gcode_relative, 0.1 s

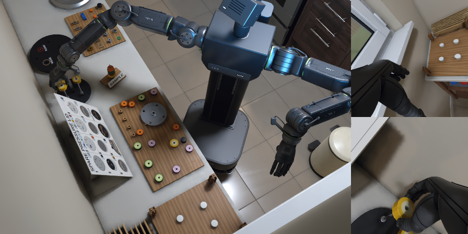R 376 -746 145, 0 0 -100, 76 -65 0, 35, tips 12 14 104, 21 62 105, 5 62 105, -8 36 47, -18 35 43. L 482 277 316, 0 0 -100, -100 0 0, 81, tips 13 10 103, 18 -89 104, 3 -90 105, -11 -90 102, -24 -88 86. Base. Camera 1041 46 1515, -45 -14 -88, -33 94 2

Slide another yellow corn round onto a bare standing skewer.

T1 G91 G1 X0.2 Y0.4 Z-14.7 A0.0 B0.0 C0.0 S19.7
